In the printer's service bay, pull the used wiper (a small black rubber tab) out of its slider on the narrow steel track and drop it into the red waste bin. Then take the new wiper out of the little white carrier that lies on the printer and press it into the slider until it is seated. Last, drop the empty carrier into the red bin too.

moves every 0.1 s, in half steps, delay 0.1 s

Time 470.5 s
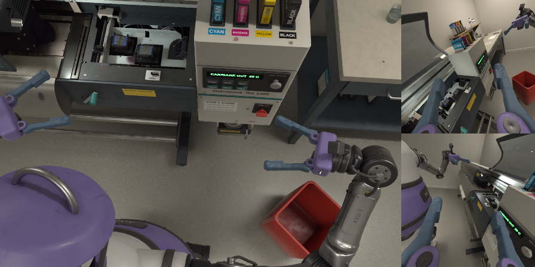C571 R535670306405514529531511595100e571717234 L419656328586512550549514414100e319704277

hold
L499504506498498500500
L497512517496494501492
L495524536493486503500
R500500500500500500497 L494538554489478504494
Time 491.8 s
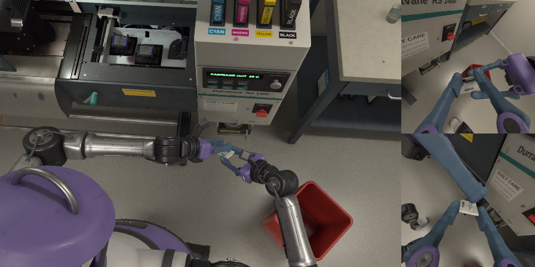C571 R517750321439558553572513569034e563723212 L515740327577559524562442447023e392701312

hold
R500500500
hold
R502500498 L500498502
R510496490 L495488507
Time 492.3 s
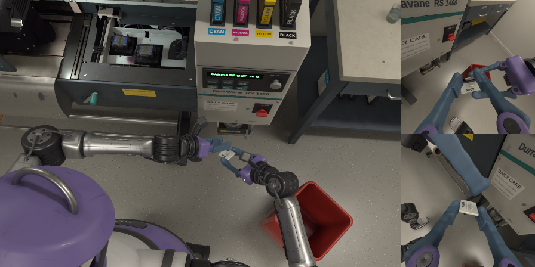C571 R517750320439558553572513568034e563723212 L514740327577559524562442447023e392701312

R525496481500502500500 L485478517500498500500
R547514471500510498500 L461472532504490501500e466484513
R569534464500520498500 L437468545511484502500e449488510
R579550465500526498500 L422464552513478506500e440490507
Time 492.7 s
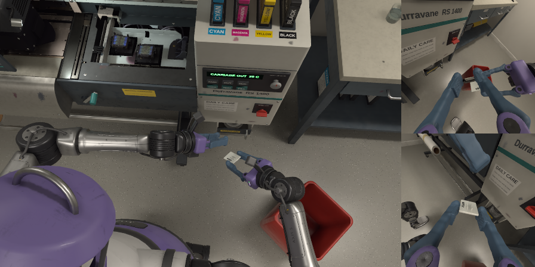C571 R525752315442559557575512564034e563719202 L508735333575559530565444448023e385698314

R583562466499530496500 L415464555514476508500e442490505
R583568468499532494500 L415464555512476508500e444482507
R584568470497532494500 L415464555510476510500
R584566470497532496500 L415462555510478512500
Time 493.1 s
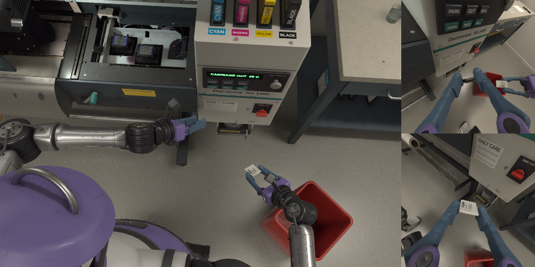C571 R543766308458560568588511546034e555719191 L489727345565559548576452456023e372694316

R583566468499530496500 L415462555510480512500
R583566468499530494500 L415462555509480513500e454464505
R583568466497532494500 L415466557507480513500e456460504
R583566468497532496500 L416470559507482513500e457464500
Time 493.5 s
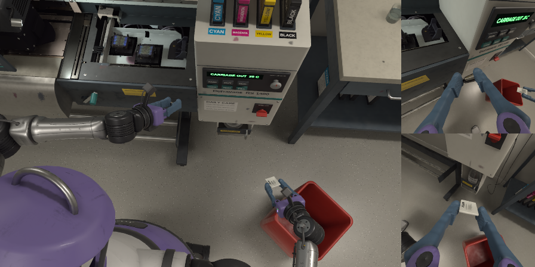C571 R562780300476562575597508524034e548722187 L470718357551561561586463466023e361687317

R583566468499532496500 L416474561507484515500e459466498
R585566467499532494500 L414480561505484515500e465468497
R583566466497532494500 L414484563503484516500e464472495
R583566466497532496500 L415490565503486516500e466478492
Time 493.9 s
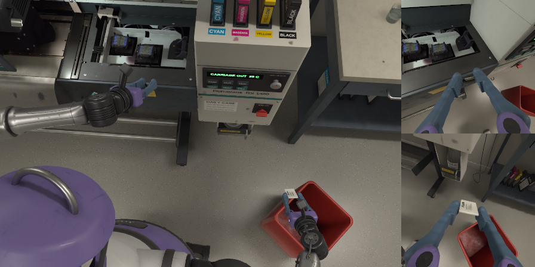C571 R581795293497563577600506500034e543727190 L451713371536563569593474476023e352680316

R583566466497532496500 L415496567505488515500e470482492
R585566467499532496500 L417500567505490515500e472484491
R585566467499532494500 L417506567503490516500e476484492
R581564468497530494500 L419508568505490513500
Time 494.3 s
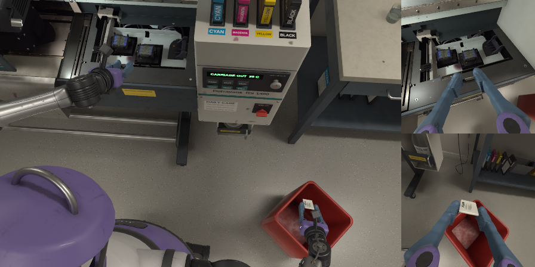C571 R600810285517564575597503476034e539734200 L432712386522564574598486483023e346676314

R574558470497528496500 L420510570505490513500
R555542477498522498500 L419510568507490513500
R534526485498514498500 L423512566507490513500
R517510495 L447528553504494509500
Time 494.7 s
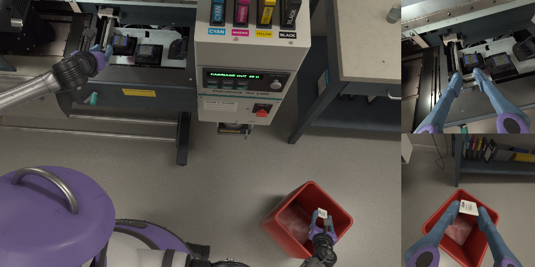C571 R614821279531564570591501458034e541737211 L415714402510562577599496490023e344675313

R506502499 L475542539503498506500
L495542525502498502500e515516503
L501532514e513510504
L501516506e507504503
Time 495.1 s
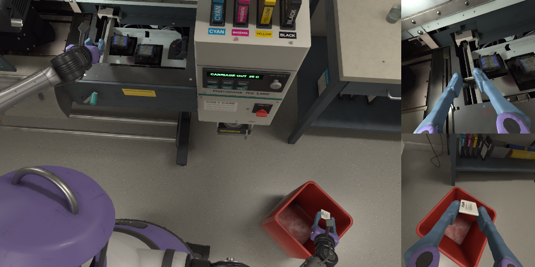C571 R615822278533564569590500457034e541737212 L409722410506561579600500493023e347678314

hold
hold
hold
L500502500
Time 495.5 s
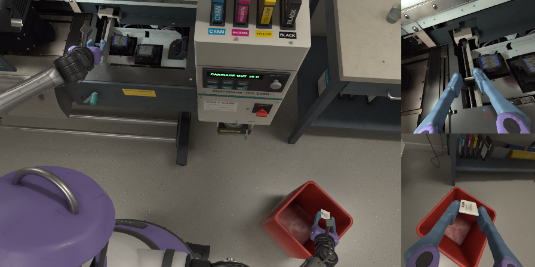C571 R615822279533564569590500457034e541737211 L409724410506561579600500493023e347679314

L500504500
L500508500
L502508500
L502510500
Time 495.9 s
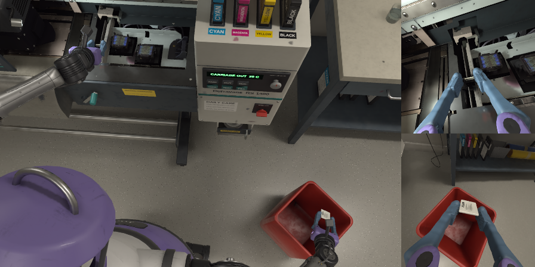C571 R615822278533564569590500457034e541737211 L409725410506561579600500493023e347679314

L500510500
L500512498
L500512500
L500516500
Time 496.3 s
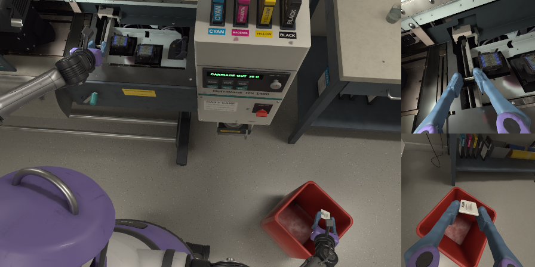C571 R615822278533564569590500457034e541737211 L409726410506561579600500493023e347680314

L500518500
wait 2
L500508500
L500500500
L500498500
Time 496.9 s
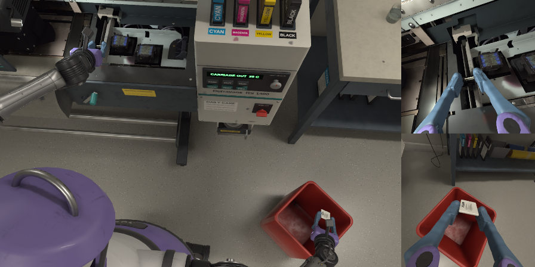C571 R615822279533564569590500457034e541737212 L409726410506561579600500493023e347680314

hold
hold
hold
R500500500500500500522 L500498500500500500519
hold
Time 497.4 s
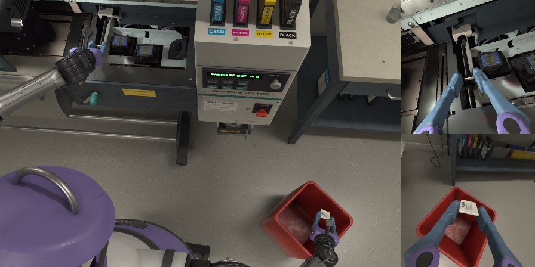C571 R615822279533564569590500457035e541737211 L409726410506562579600500493025e347680314

hold
hold
R500498500 L500500498
R499488494 L499490496
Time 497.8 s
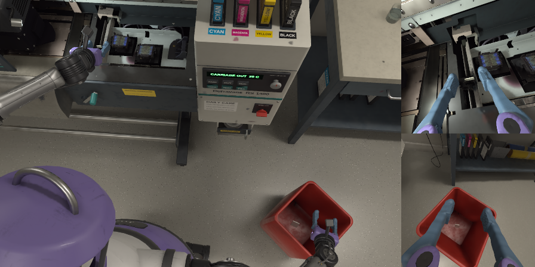C571 R615822279533564569590500457056e541737211 L409726410506562579600500493042e347680314

R497472486 L499476494
R493446475 L499458482500506500500
R487424466e494464407 L498446470500512500500
R485414462 L498450456500520500500
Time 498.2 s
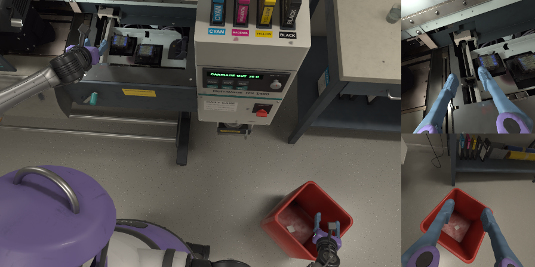C571 R613811273533565569590500457056e540732196 L409717406509561578599500488042e342676312

R487418464 L500462445500528500500
R489438474 L501472441500532500500e443476466
R495460485 L501472441500532500500
R499480494 L500474445500530500500
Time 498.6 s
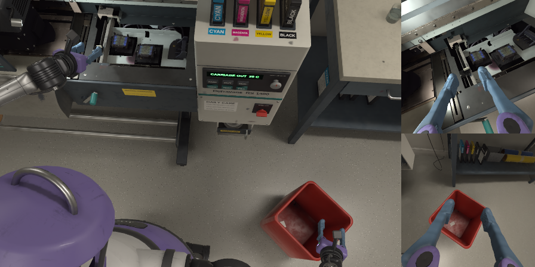C571 R611797267533564569590500457056e541722182 L409710393526561575594500466042e330671305

L501478451500528500500
L499484465500520500500
L500492480498512498500
L500498490498506500500
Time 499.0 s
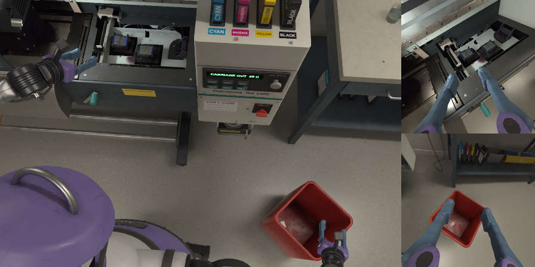C571 R611796267533564569590500457056e541722182 L409706385538561569588500452042e323669300

L500500498500502500500
L500500500
hold
hold
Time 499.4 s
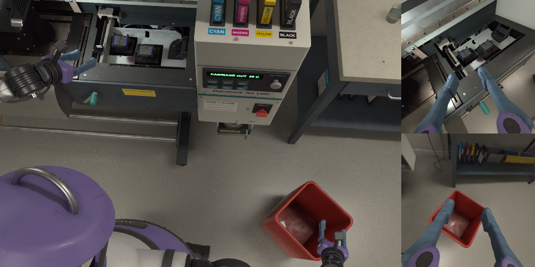C571 R611796267533564569590500457056e541722182 L409706385539561569587500451042e323668299

hold
hold
hold
hold
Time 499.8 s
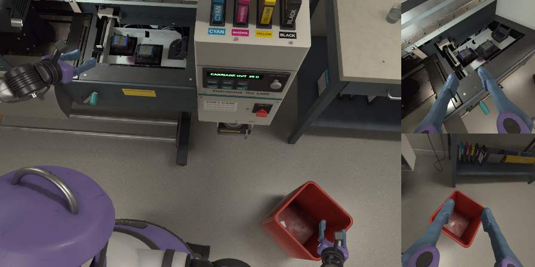C571 R611796267533564569590500457056e541722182 L409706385538561569587500451042e323668299

hold
hold
hold
hold
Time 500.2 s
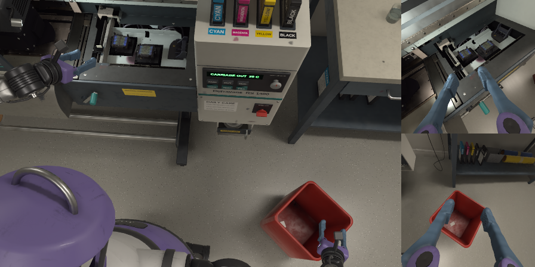C571 R611796267533564569590500457056e541722182 L409706385538561569587500451042e323668299

done
